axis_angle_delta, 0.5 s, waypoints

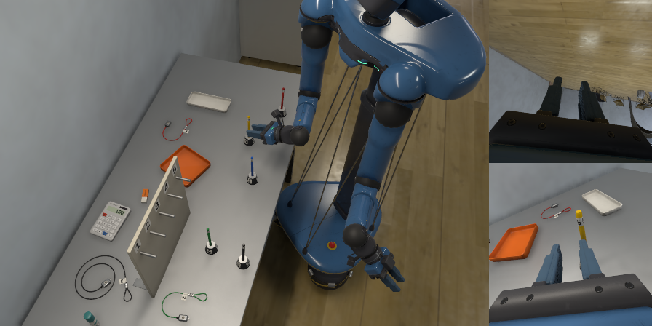R 354 -199 112, 50 -78 -38, -86 -51 -9, 30. L 241 586 96, -37 70 -61, -86 -50 -6, 30. Base. Camera 898 853 1476, -26 -54 -80, -89 46 -2

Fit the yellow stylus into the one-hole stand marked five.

right position: 5.7 3.0 8.1; rotation: 0.67 -0.72 0.17 25.0
left position: 0.0 0.0 0.0
base: 0.0 0.0 0.0
